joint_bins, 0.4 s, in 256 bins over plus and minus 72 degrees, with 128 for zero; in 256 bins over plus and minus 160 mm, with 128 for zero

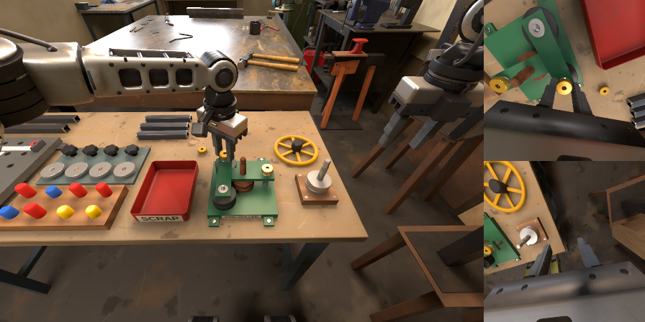R joints 128 63 -123 104 -74 88 -138, 420 -323 982, 0 0 -100, -10 -99 0, 50. L joints 96 17 -102 81 98 -81 -153, 485 45 886, 0 0 -100, 59 80 0, 29. Torso joints 358. Base. Head 0 46. Camera 121 0 1232, 70 0 -72, 0 -100 0

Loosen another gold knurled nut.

128 128 128 128 128 128 128 116 130 128 125 128 131 130 218 36 128 128 128 128 128 128
